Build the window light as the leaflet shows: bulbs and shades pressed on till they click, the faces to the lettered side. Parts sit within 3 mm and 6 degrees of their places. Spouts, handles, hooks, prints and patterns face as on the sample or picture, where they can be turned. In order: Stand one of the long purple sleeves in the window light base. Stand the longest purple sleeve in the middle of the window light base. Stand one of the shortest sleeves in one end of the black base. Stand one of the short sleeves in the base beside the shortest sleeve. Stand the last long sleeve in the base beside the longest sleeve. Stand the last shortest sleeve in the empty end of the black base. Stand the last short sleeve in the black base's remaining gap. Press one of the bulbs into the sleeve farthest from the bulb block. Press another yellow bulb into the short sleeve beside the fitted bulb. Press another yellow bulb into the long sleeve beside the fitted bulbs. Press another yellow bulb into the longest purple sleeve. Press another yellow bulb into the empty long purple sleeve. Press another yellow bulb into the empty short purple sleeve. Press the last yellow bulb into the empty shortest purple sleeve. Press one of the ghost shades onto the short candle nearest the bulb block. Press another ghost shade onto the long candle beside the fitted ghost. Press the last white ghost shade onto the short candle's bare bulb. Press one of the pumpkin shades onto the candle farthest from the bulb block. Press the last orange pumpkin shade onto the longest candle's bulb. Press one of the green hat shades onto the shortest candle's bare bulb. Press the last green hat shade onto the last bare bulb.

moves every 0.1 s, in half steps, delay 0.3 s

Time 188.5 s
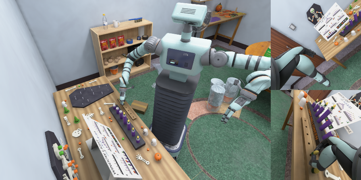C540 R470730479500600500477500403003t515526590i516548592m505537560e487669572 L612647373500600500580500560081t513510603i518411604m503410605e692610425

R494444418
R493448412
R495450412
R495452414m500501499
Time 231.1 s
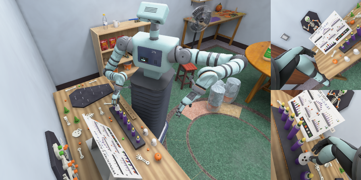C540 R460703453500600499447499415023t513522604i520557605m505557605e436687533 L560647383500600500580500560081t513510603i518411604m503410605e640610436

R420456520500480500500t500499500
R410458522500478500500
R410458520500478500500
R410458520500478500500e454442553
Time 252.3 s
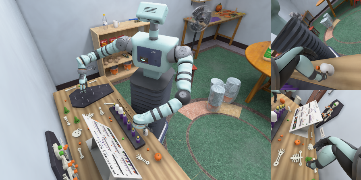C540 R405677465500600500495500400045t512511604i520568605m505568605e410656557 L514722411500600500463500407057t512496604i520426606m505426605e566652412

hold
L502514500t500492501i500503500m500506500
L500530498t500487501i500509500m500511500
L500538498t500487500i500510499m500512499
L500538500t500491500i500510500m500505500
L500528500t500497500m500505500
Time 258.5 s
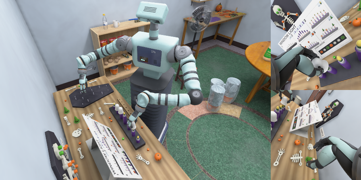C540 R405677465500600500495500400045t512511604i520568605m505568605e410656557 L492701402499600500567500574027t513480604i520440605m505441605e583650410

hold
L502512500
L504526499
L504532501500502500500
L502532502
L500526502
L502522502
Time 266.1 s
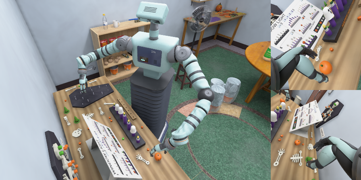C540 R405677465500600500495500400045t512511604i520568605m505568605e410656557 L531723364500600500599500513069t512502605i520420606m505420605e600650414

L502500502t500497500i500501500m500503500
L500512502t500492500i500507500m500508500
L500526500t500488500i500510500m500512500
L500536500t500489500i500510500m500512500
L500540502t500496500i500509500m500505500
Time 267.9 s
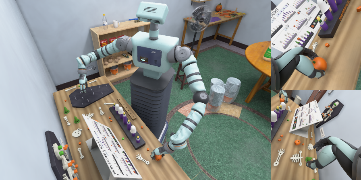C540 R405677465500600500495500400045t512511604i520568605m505568605e410656557 L531732364500600500599500514039t513487605i520436605m505436605e595656415

L474446501500466500500t500496500i500502500
L460452501500466502500t500496500i500501500m500502500
L449458501500464502500t500497500
L445466501500464500500
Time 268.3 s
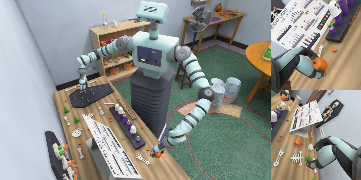C540 R405677465500600500495500400045t512511604i520568605m505568605e410656557 L527721363501600500595500532040t513488605i520436606m505436606e600646412

L444468508502464500500m500502499
L448466513502464500500
L451464521500464500500t501497499
L456464528498464500500m500501500
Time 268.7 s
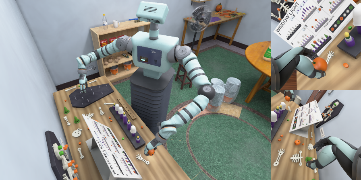C540 R405677465500600500495500400045t512511604i520568605m505568605e410656557 L515713364501600500583499556040t513489605i520436606m505436606e594639408

L462464537500464502500
L469466544500464502500t500498500
L478468550500464500500
L485468553500464500500
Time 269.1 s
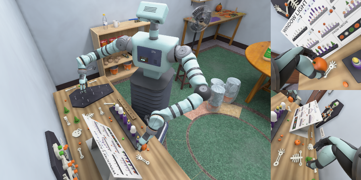C540 R405677465500600500495500400045t512511604i520568605m505568605e410656557 L505706370500600500565500576041t513489604i520436606m505436606e588639407

L490472557500466500500
L492484558500466500500
L494506550500464500500
L499528539502466500500
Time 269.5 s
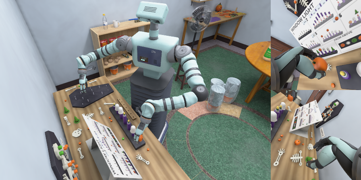C540 R405677465500600500495500400045t512511604i520568605m505568605e410656557 L501700381500600500543500590041t513489604i520436606m505436606e584639407

L500536522500478500500
L501532508500488500500
L502516502
hold
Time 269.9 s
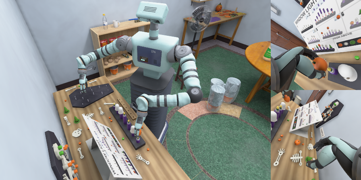C540 R405677465500600500495500400045t512511604i520568605m505568605e410656557 L500705389500600500521500598041t513489604i520436606m505436606e579645409

L504498501
hold
hold
hold
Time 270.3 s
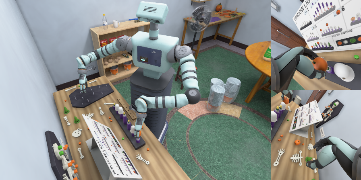C540 R405677465500600500495500400045t512511604i520568605m505568605e410656557 L500707390500600500519500598041t513489604i520436606m505436606e578647409

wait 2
L502510500
L504522499e494506503
L504528499
L502530500
L502528502
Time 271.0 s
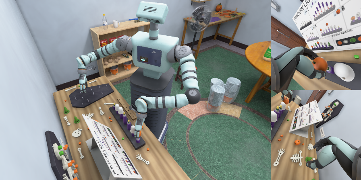C540 R405677465500600500495500400045t512511604i520568605m505568605e410656557 L500709389500600500519500598041t513489604i520436606m505436606e578647410

L502522502
L504516501
L502510502
L502504502
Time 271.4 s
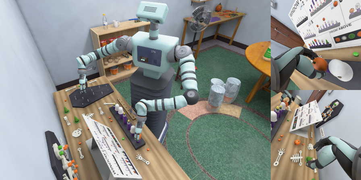C540 R405677465500600500495500400045t512511604i520568605m505568605e410656557 L500716389500600500519500598041t513489604i520436606m505436606e577651411

hold
hold
hold
Lt500499500i500501500m500501500
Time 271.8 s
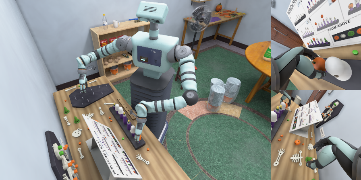C540 R405677465500600500495500400045t512511604i520568605m505568605e410656557 L500718389500600500519500598041t513489605i520435606m505436606e577652411

L502496500t500499500i500500501m500500501
Lt500501500i500499500m500499500
L502494502t500502500i500498500m500498500
L502494502t500503500i500497499m500497499
Lt500504500i500496500m500496500
L502494500t500508500i500491500m500490500
L502492502t500511500i500487500m500487500
L502482502t500508500
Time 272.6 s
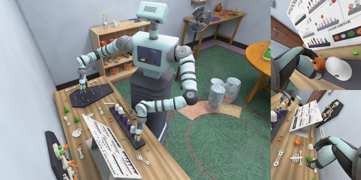C540 R405677465500600500495500400045t512511604i520568605m505568605e410656557 L500718389500600500519500598047t513492605i520432605m505433606e577651411

L502470502
L502458502498502500500
L502456500500508500500
L502470500500520500500e514474489
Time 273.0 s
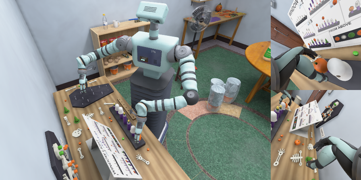C540 R405677465500600500495500400045t512511604i520568605m505568605e410656557 L500714389500600500519500598069t513502605i520420606m505420606e577650411

L502486502500532500500
L502494502500538500500
L504496501500538500500
L504496501500538500500
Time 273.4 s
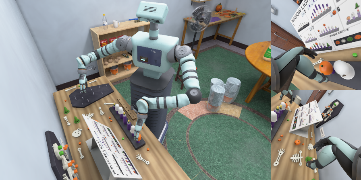C540 R405677465500600500495500400045t512511604i520568605m505568605e410656557 L500708389500600500533500594070t513502605i520420606m505420606e581645409

L502496502500538500500
L500494502500538500500
L500494502502538500500
L502494502502536502500
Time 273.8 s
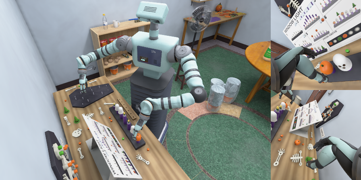C540 R405677465500600500495500400045t512511604i520568605m505568605e410656557 L500708389500600499559500581070t513502605i520420606m505420606e586642408

L502496500500536502500
L502496502500538500500
L502496502500538500500e499470492
L502498502500538500500
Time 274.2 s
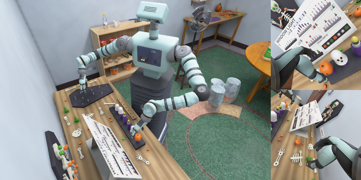C540 R405677465500600500495500400045t512511604i520568605m505568605e410656557 L500707390500600500580500561070t513502605i520420606m505420606e589638407

L502498502500536500500
L502498500500522500500
L502498502
hold
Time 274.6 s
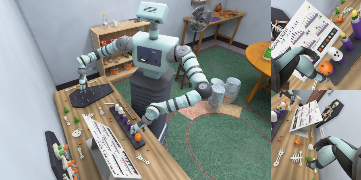C540 R405677465500600500495500400045t512511604i520568605m505568605e410656557 L500707390500600500593500536070t513502605i520420606m505420606e588632406

L502496502
hold
hold
hold
hold
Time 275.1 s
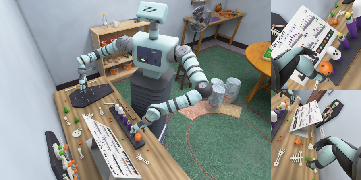C540 R405677465500600500495500400045t512511604i520568605m505568605e410656557 L500707390500600500594500533070t513502605i520420606m505420606e588632406

L502514502t500495500i500505500m500505500
L502530500t500489500i500510500m500511500
L502540500t500488500i500511500m500511500
L502540502t500489500i500511500m500510500
L500528502t500497500i499501500m500502499
L502516502i500501500m500502500
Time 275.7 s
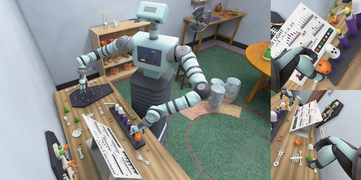C540 R405677465500600500495500400045t512511604i520568605m505568605e410656557 L500713389500600500594500533052t513493605i520428606m505429606e587636406

L502506502t500501500i500501500m500501500
Lt500495499i500505499m500504499
Lt500489499i499507499m500506499
Lt499500500i500501500m500501500
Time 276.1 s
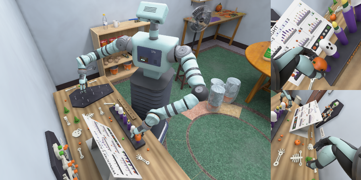C540 R405677465500600500495500400045t512511604i520568605m505568605e410656557 L500718389500600500594500533045t513490605i520432606m505433605e586639407

Lt500496500i500502500m500502500
Lt501491499i500505500m500504499
Lt501486498i499506499m500506499
L502496502500500502500t501487498
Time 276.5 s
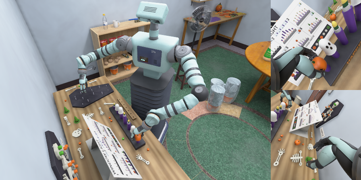C540 R405677465500600500495500400045t512511604i520568605m505568605e410656557 L500718389500600500594500533041t512488605i520434605m505435605e586639407

L502494502t501489498i499506499
L502496502500492500500t501492499i500504499m500504499
L500496502500482500500t501494500i500504500m500503500
L500496500500478500500t500495500i500503500m500502500
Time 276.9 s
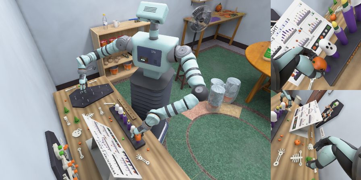C540 R405677465500600500495500400045t512511604i520568605m505568605e410656557 L500718390499600500594500533039t513487604i520435605m505436605e586639407

L502496502500478500500t500496500i500502500
L502496502500478502500t500496500m500501500
L502498502500480500500t500497500
L500498502500480500500
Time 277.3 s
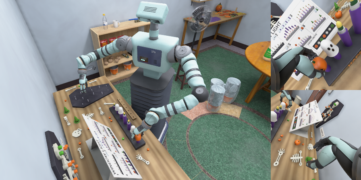C540 R405677465500600500495500400045t512511604i520568605m505568605e410656557 L500718389500600500588500547040t513488605i520435605m505436605e587643408

L502498502500478500500i500501500
L502496500500478500500t501497500
L502498502500480500500
L500498502498480500500
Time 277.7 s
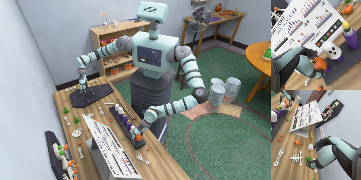C540 R405677465500600500495500400045t512511604i520568605m505568605e410656557 L500718390500600501581500559040t513488605i520435605m505436606e588645409

L500498502498480500500
L502498502500488500500
L502500502
Li499502500
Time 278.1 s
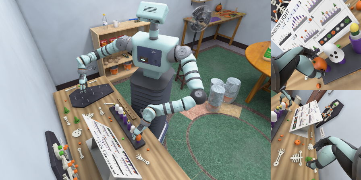C540 R405677465500600500495500400045t512511604i520568605m505568605e410656557 L500718389500600500571500571041t513489605i520435605m505436606e587649410

hold
hold
Lt500498500i500501500m500501500
Lt500499500i501500500m501500500
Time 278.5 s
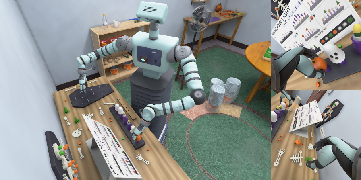C540 R405677465500600500495500400045t512511604i520568605m505568605e410656557 L500718390500600500568500573041t513488605i520435605m505436606e587650411

L502496502t500501500i500499500m500499500
L502494502t500502500i500498500m500498500
Lt500503500i500497500m500497500
Lt500503500i500497500m500497500
L502494500t500508500i500491500m500491500
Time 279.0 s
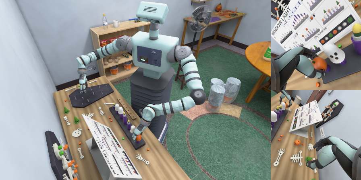C540 R405677465500600500495500400045t512511604i520568605m505568605e410656557 L500718390500600500568500573042t513489605i520434606m506435606e587650411

L502492500t500511500i500488500m500487500
L502486502
L502476502t500505499
L502464502
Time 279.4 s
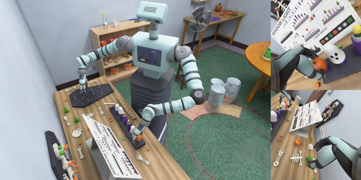C540 R405677465500600500495500400045t512511604i520568605m505568605e410656557 L500717389500600500568500573054t513495605i520428606m505428606e587649411

L502456502e502472489
L500462502
L502474500
L502484500
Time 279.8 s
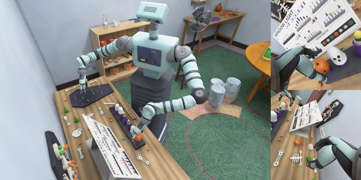C540 R405677465500600500495500400045t512511604i520568605m505568605e410656557 L500712390500600500568500573069t513501604i520420606m506420606e588645409

hold
hold
hold
L502498502
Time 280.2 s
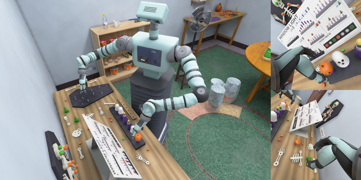C540 R405677465500600500495500400045t512511604i520568605m505568605e410656557 L500707389500600500568500573069t513502604i520420606m506420606e588643408

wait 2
L502514502t500495501i500502500m500502500
L502530502498500500500t500490501i500508500m500508500
L502538502t500487500i500511500m500511500
L502540502i500511500m500512500
L502530502t500501500i499500500m500501500
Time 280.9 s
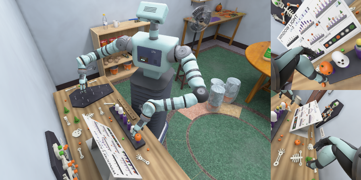C540 R405677465500600500495500400045t512511604i520568605m505568605e410656557 L500710390500600500568500573066t513500605i520421606m506421606e588645409

L502516502t500495500i499503500m500504499
L502506502t500497500i500503500m500503500
Lt500495499i500504499m500504499
Lt501492499i500504499m500505499
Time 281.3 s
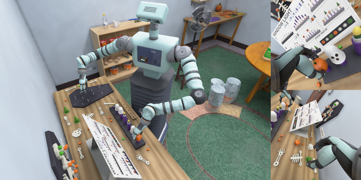C540 R405677465500600500495500400045t512511604i520568605m505568605e410656557 L500717390500600500568500573048t513491605i520430606m506430606e587650411

Lt501488498i500505499m500505498
Lm500505499
Lt500487498i500507499m500507499
hold
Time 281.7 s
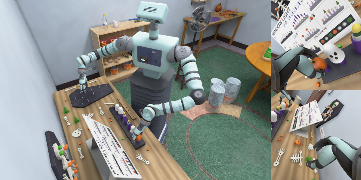C540 R405677465500600500495500400045t512511604i520568605m505568605e410656557 L500718390500600500568500573040t513487604i520434605m505434605e587650411

Lt500489499i499507500
L502494502502502500500t501491499i499505500m500505499
L502494502502506500500t501493499i499504500m500504499
L502496502500510500500t501495500i500503500m500503500
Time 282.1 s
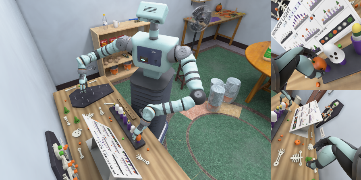C540 R405677465500600500495500400045t512511604i520568605m505568605e410656557 L500718390500600500568500573039t513486604i520435605m506435605e587650411

L502500500t500496500i500502500m500502500
Lt500497500
L502500502500502500500i500501500m500501500
Lt500497500
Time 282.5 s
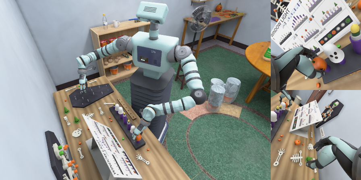C540 R405677465500600500495500400045t512511604i520568605m505568605e410656557 L500718390500600500572500570040t513487604i520435605m506435605e587649410

Lt500498500
hold
Lt500498500i500501500m500501500
L502496502t500499500i500501500
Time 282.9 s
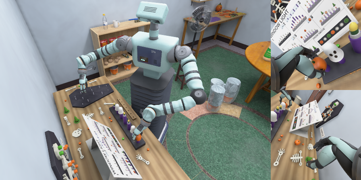C540 R405677465500600500495500400045t512511604i520568605m505568605e410656557 L500718390500600500572500569041t513488605i520435606m506435605e587649410

Lt500501500i500499500m500499500
L502494500i500498500m500498500
Lt500502500i500497500m500497500
L502494502t500503500i500497500m500497500
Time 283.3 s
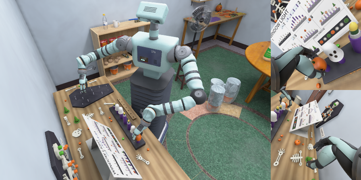C540 R405677465500600500495500400045t512511604i520568605m505568605e410656557 L500718390500600500572500569041t513489605i520435606m506435606e587649410

L502494502t500506500i500494500m500494500
Lt500510500i500489500m500489500
L502494502t500510500i500489500m500489500
L502486502
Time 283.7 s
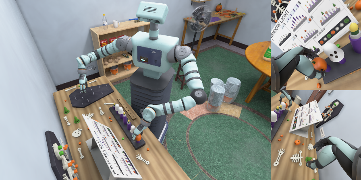C540 R405677465500600500495500400045t512511604i520568605m505568605e410656557 L500718390500600500572500569047t513491605i520432606m506432606e587648410

L500476502
L500464502
L502456500e502470489
L502462502
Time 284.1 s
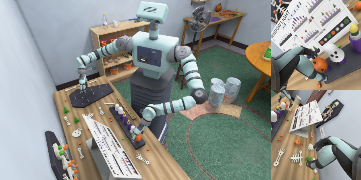C540 R405677465500600500495500400045t512511604i520568605m505568605e410656557 L500716390500600500572500569068t513501605i521420606m506420606e588647410

L502472502
L502484502
hold
hold
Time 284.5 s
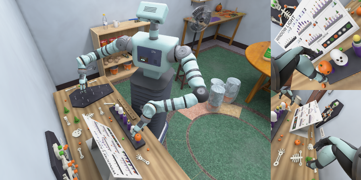C540 R405677465500600500495500400045t512511604i520568605m505568605e410656557 L500708390500600500572500569069t513502605i521420606m506420606e589642408

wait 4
L502500500t500496500i499504500m500505500
Lt500490500i499510500m500511500
L502500500t500489500i500510500m500511500
L502500502t500490500i500510500m500512500
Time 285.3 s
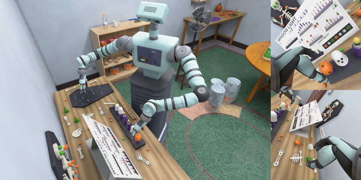C540 R405677465500600500495500400045t512511604i520568605m505568605e410656557 L500707390500600500572500569069t513502605i521420606m506420606e589642408

L502500502t500490500i500510500m500512500
L502500502t500490500i500511500m500513500
L502500502t500490500i500513500
L502500502t500490500i500507500m500506500
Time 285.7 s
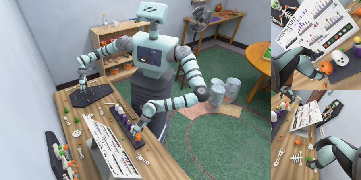C540 R405677465500600500495500400045t512511604i520568605m505568605e410656557 L500708389500600500572500569045t513490605i520432606m506433606e588642408

L502502502t500496499i500506499m500504499
Lt500495499
L502500502t500496499i500504499m500503499
L500500502t502483495i499509498m499508497
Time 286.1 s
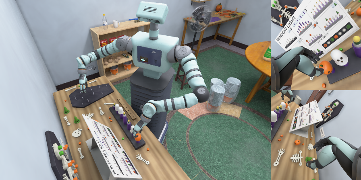C540 R405677465500600500495500400045t512511604i520568605m505568605e410656557 L500708389500600500572500569022t513479605i520444606m506445606e588643408

L500500500t500499500i500499500m499500500
L502500500t501487496i499506498m500506498
L502500502t499507502i500495501m500496502
L502500502
